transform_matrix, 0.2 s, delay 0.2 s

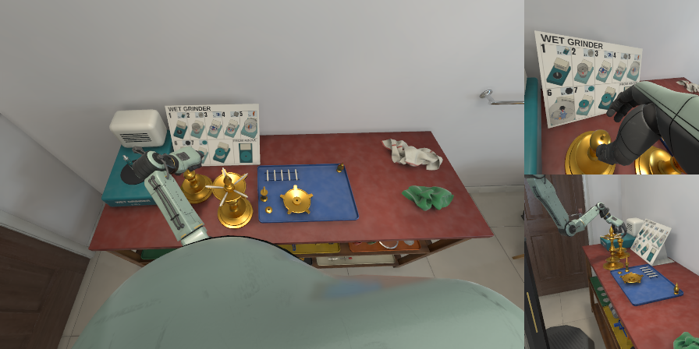R 700 42 193, 27 12 -96, 41 -91 0, 57, tips 20 17 149, 31 94 150, 8 93 150, -14 48 79. Base. Head -23 57. Camera 95 -27 939, 50 -22 -84, -40 -92 0
matrix: 0.872 0.410 0.269 0.700 0.393 -0.912 0.118 0.042 0.293 0.003 -0.956 0.193; gripper: 0.057; thumb: 0.020 0.017 0.149; index: 0.031 0.094 0.150; middle: 0.008 0.093 0.150; ring: -0.014 0.048 0.079
base: 0.000 0.000 0.000
head: -0.410 0.991

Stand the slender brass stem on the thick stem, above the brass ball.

matrix: 0.782 0.553 0.289 0.688 0.548 -0.830 0.103 0.005 0.297 0.078 -0.952 0.254; gripper: 0.041; thumb: 0.020 0.026 0.148; index: 0.031 0.088 0.150; middle: 0.008 0.088 0.150; ring: -0.014 0.048 0.078
